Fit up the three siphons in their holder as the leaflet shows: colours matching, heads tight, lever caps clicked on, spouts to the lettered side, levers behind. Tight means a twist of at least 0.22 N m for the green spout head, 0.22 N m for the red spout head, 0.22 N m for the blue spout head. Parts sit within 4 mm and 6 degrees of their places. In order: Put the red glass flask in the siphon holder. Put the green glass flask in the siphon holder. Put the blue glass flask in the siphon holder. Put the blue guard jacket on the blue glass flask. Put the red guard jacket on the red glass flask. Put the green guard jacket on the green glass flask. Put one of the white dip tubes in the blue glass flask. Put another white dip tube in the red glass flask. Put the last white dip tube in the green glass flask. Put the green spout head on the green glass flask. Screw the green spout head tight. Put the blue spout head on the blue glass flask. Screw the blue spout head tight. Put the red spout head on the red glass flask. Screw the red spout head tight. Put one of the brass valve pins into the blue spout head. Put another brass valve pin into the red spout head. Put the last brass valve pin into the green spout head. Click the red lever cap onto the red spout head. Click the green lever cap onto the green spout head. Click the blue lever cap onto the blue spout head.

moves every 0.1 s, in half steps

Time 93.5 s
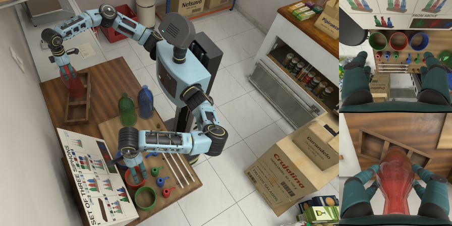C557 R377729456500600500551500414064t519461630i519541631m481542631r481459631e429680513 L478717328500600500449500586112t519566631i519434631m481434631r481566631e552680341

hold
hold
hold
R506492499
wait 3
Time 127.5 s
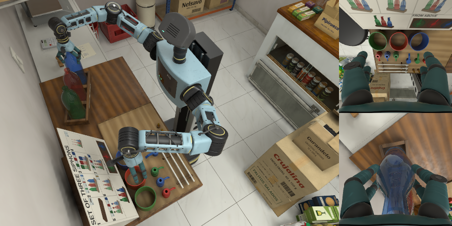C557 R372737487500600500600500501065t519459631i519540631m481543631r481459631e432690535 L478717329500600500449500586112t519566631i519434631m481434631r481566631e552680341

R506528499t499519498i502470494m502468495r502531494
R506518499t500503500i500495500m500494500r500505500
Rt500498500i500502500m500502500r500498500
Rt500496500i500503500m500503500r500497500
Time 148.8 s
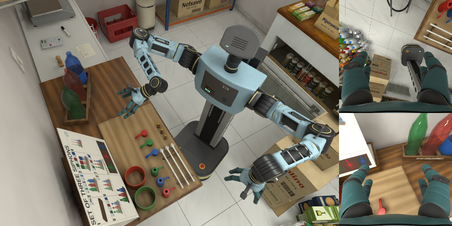C557 R456730406421559484479500598108t518438631i519562631m481562631r481438631e471693488 L588717310500600500422500563112t519566631i519434631m481434631r481566631e652680348

R501530372498460502500e497492428
R502538376498456502500e499500438
R502544382498452500500e498508450
R505546388498450500500e498516458
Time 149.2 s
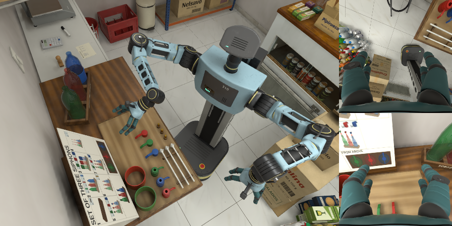C557 R456737385427559466457499591108t518438631i519562631m481562631r481438631e471692476 L588717310500600500422500563112t519566631i519434631m481434631r481566631e652680348

R506548394498448500500e498518462
R509548396496448501500
R513550397496448501500
R520552394496448501500
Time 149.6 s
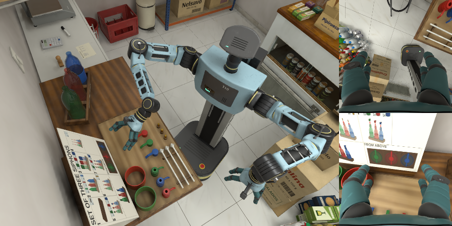C557 R457744367439559447434500576108t518438631i519562631m481562631r481438631e471695469 L588717310500600500422500563112t519566631i519434631m481434631r481566631e652680348

R528554391498450500500
R538554387498454500500
R550550389498460500500
R563544395498466500500e526526415
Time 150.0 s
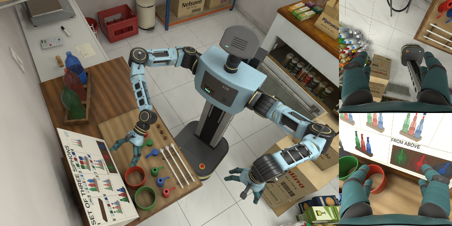C557 R464753348453559434418500558108t518438631i519562631m481562631r481438631e472700458 L587717310500600500422500563112t519566631i519434631m481434631r481566631e652680348

R570534413498472500500e527520425
R572524430498478500500e527512437
R562514452498484500500e521510454
R550508468498490500500e517506467
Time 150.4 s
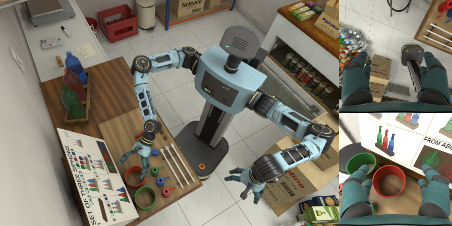C557 R473757337460558429413500549108t518438631i519562631m481562631r481438631e477702447 L588717310500600500422500563112t519566631i519434631m481434631r481566631e652680348

R532504483498494500500
R515500494
hold
hold
hold
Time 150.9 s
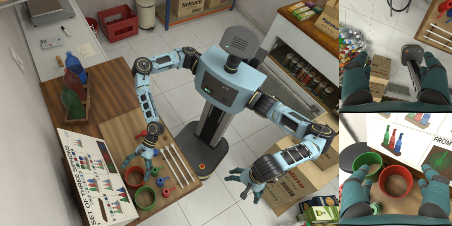C557 R477757334462558428411500546108t518438631i519562631m481562631r481438631e478702445 L588717310500600500422500563112t519566631i519434631m481434631r481566631e652680348

hold
hold
R499498504
hold
hold
R498498502
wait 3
